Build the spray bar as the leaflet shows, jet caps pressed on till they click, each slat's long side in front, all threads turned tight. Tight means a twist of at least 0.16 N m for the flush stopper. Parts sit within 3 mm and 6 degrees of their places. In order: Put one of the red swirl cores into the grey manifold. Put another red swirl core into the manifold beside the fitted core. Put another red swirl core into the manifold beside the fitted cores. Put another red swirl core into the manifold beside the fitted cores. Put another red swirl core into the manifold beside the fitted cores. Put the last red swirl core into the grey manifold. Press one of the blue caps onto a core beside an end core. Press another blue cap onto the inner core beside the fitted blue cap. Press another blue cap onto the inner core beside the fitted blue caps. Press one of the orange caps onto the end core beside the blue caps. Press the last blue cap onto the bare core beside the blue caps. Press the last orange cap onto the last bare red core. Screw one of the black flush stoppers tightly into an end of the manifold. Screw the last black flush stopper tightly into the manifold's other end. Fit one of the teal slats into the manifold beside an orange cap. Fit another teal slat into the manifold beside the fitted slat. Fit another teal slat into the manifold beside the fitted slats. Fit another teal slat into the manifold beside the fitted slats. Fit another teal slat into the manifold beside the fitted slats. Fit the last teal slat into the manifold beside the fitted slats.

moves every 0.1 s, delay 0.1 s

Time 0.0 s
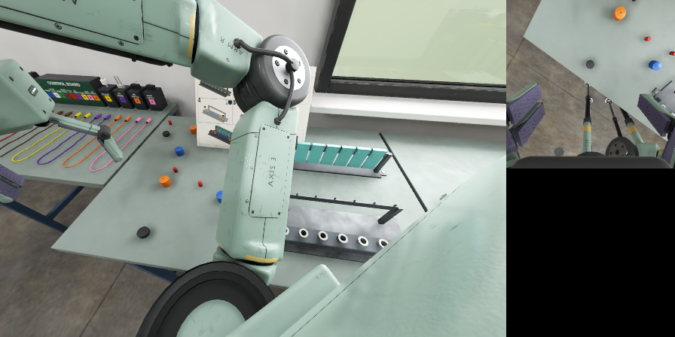C548 R429551294500600500587500549120e507527319

hold
B500501499
B500504496
B500509491
B500514486
B501519481
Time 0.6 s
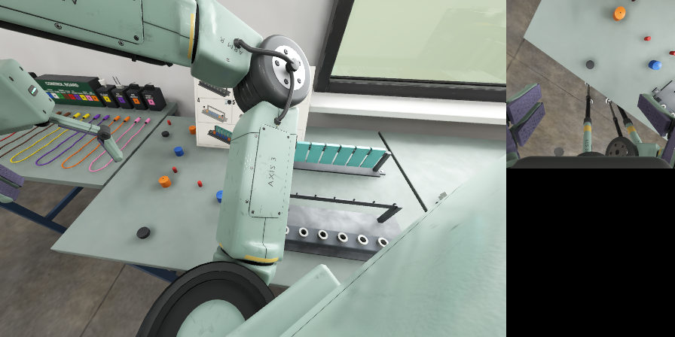C548 R429551294500600500587500549120e507527319

B501523477
B501527473
B501530470
B501533466
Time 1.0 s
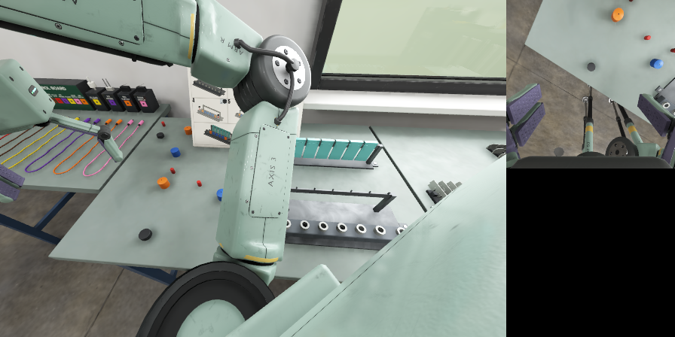C548 R429551294500600500587500549120e507527319

B502537462
B502540460
B502542458
B502543456
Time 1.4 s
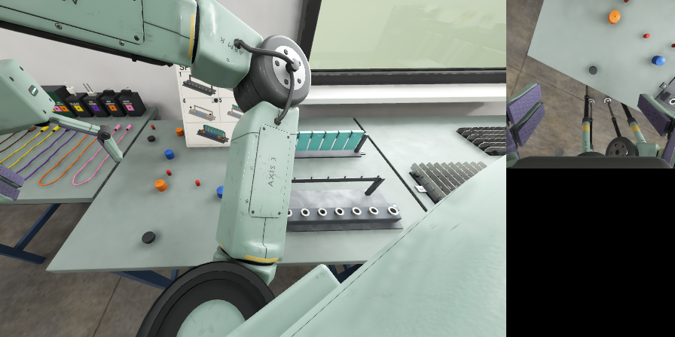C548 R429551294500600500587500549120e507527318

B502544455
B503545454
B503546454
B503545454
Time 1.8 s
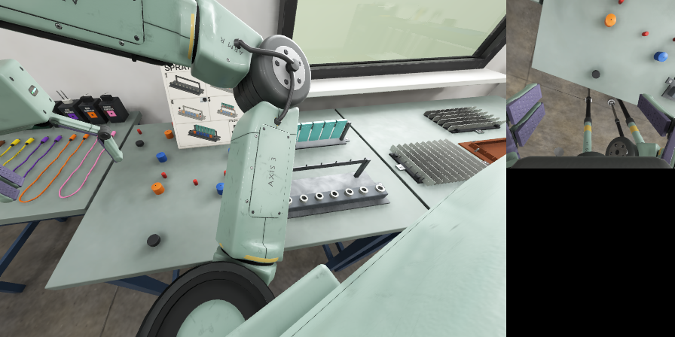C548 R429551294500600500587500549120e507527319

B502545455
B502545454
B502543457
B502540459
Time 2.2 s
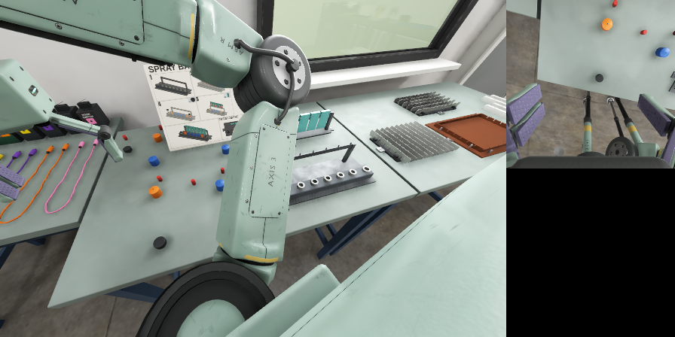C548 R429551294500600500587500549120e507527319

B502538461
B502535464
B501532468
B501528471
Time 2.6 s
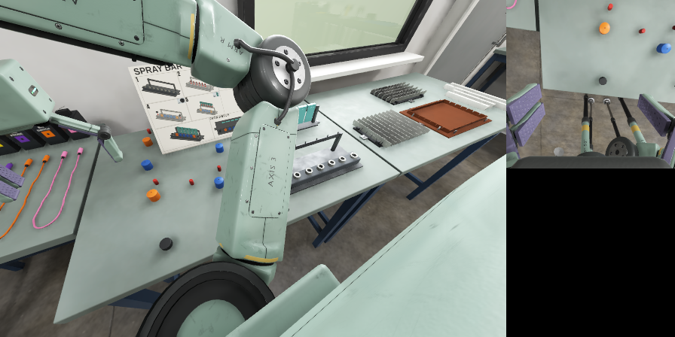C548 R429551294500600500587500549120e507527319

B501524475
B501520480
B500516484
B500511489
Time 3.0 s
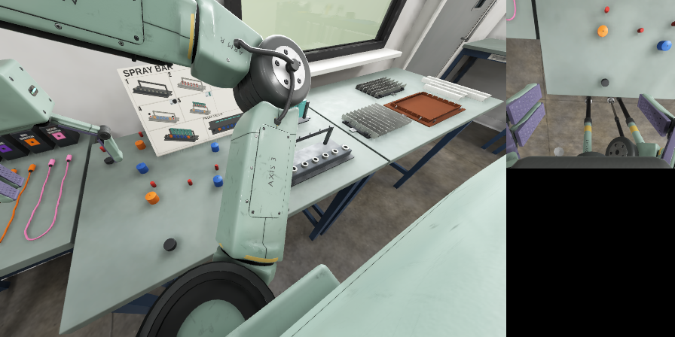C548 R429551294500600500587500549120e507527319

B500506494
hold
hold
hold
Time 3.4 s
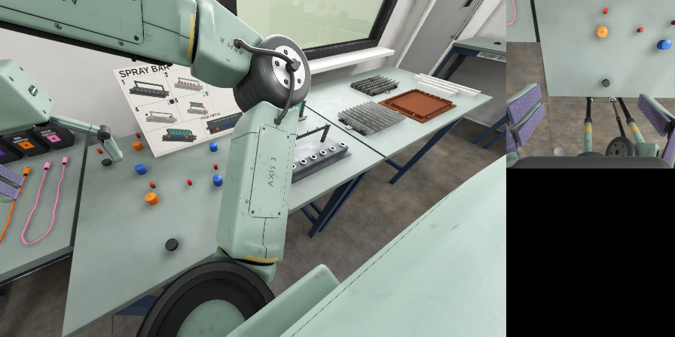C548 R429551294500600500587500549120e507527319

hold
hold
R498510508500508500460
R495521518500518500460
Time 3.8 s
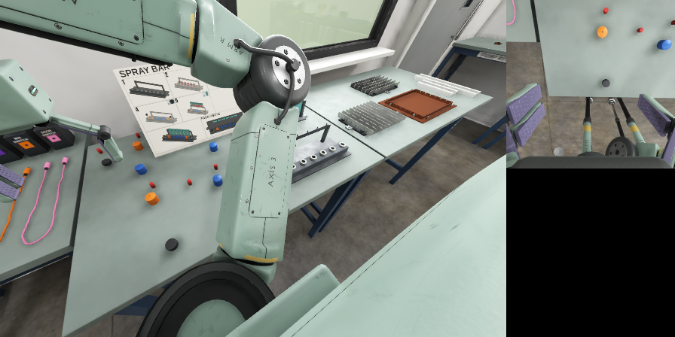C548 R429551294500600500587500549120e507527319

R493533528500531500460e507511506
R492538533500540500460e507512506
R491541534500545500460e504518510
R491540534501546500460e503515508
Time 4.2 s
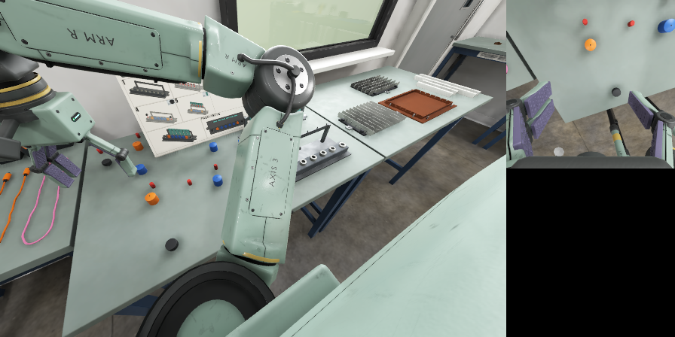C548 R426565306501600500600499504096e510531321

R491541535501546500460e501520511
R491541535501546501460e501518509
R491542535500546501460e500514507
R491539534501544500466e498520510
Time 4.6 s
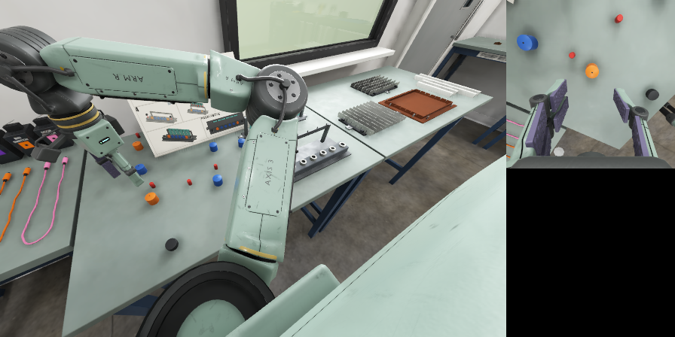C548 R422582320501600500581499442060e510538325

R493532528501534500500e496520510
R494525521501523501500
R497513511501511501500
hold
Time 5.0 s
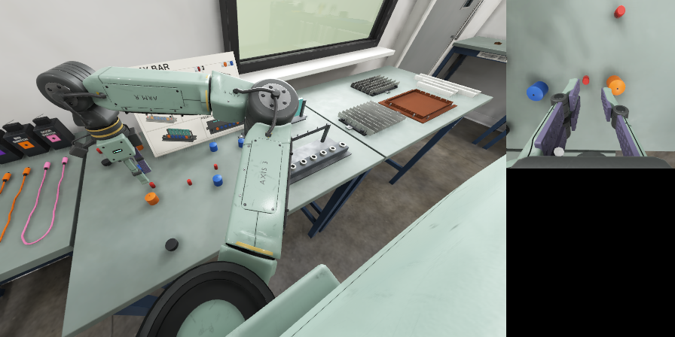C548 R419595331500600500549500413030e509545328

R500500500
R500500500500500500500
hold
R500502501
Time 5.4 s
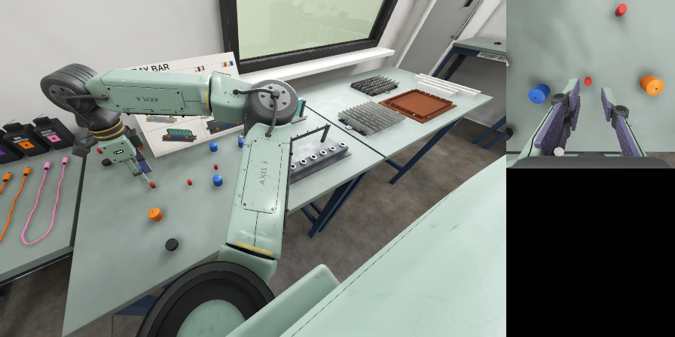C548 R419595331500600500548500412030e509545328

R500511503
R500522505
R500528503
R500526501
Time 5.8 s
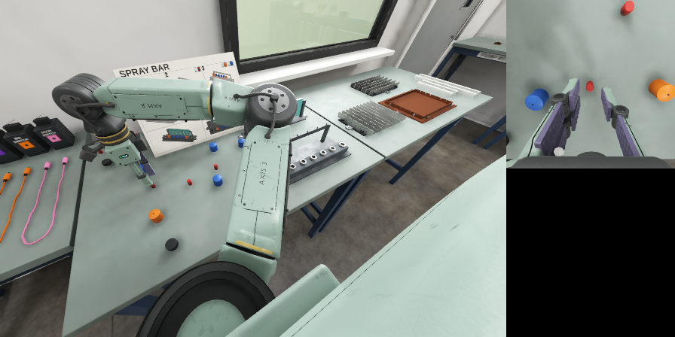C548 R419603332500600500548500412030e509548329

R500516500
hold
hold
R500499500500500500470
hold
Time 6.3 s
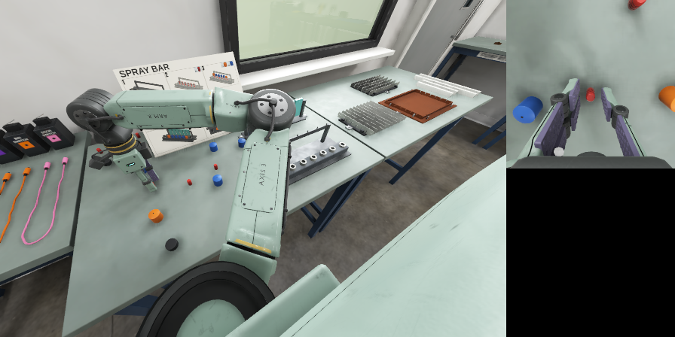C548 R419607332500600500548500412030e509550330

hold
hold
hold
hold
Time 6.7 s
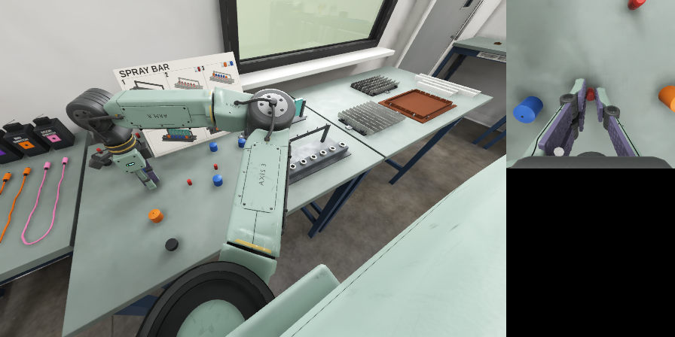C548 R419607332500600500548500412011e509550330

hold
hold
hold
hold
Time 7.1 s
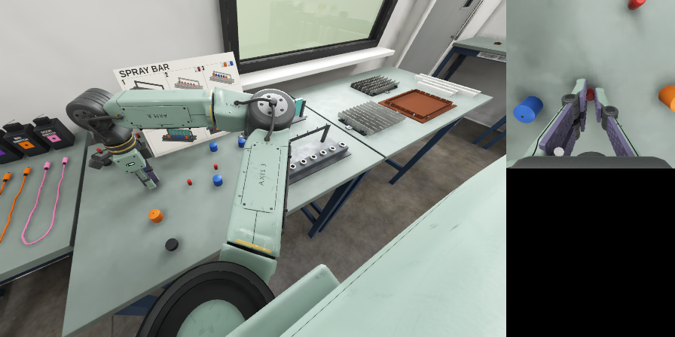C548 R419607332500600500548500412010e509550330

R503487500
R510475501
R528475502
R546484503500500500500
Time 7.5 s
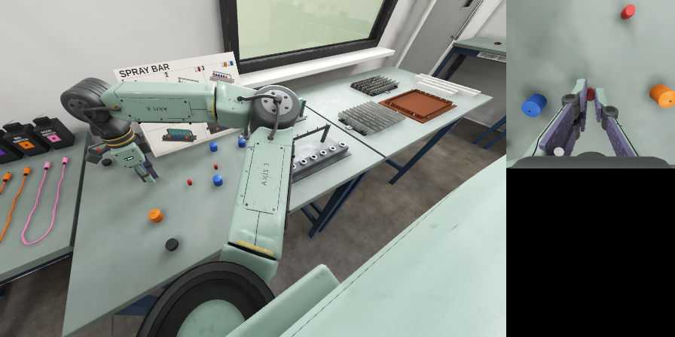C548 R422600333500600500548500412010e511548329

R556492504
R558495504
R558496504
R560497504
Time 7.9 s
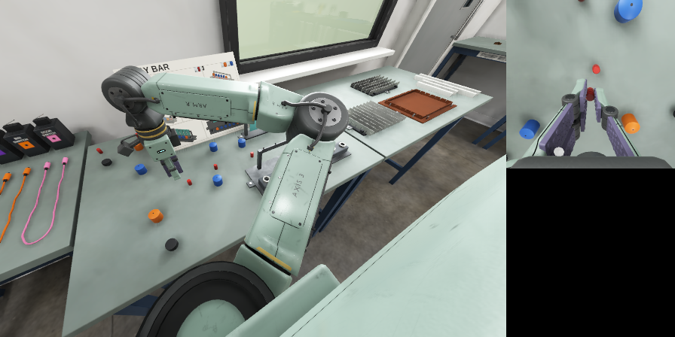C548 R448596334499600500548501412010e536549319

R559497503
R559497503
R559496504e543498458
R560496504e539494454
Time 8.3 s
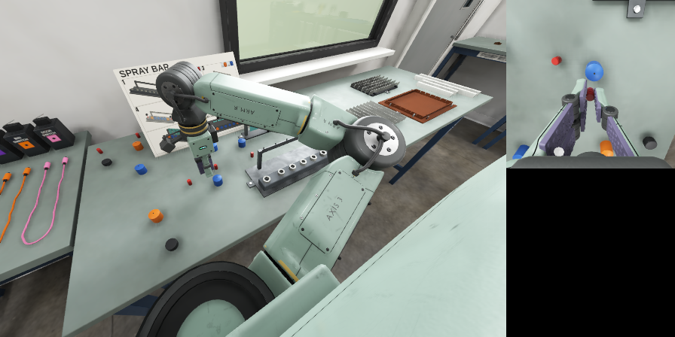C548 R469595335499600500548501412010e551553309

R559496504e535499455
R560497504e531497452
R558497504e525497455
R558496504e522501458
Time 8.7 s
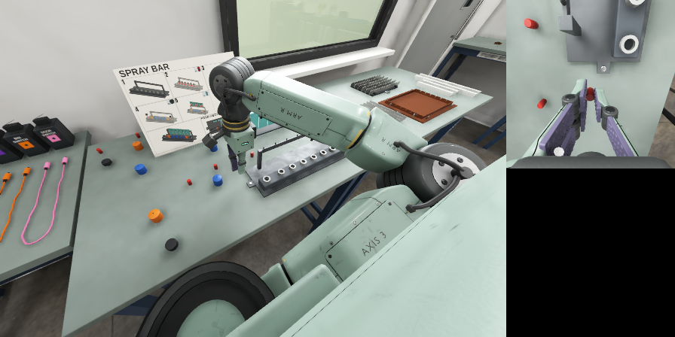C548 R494594336500600500548500412010e566552289

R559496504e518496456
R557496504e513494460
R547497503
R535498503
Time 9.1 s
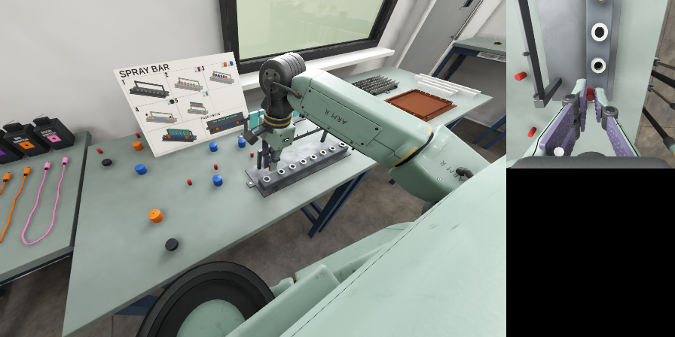C548 R519592338499600500548500412010e574551269

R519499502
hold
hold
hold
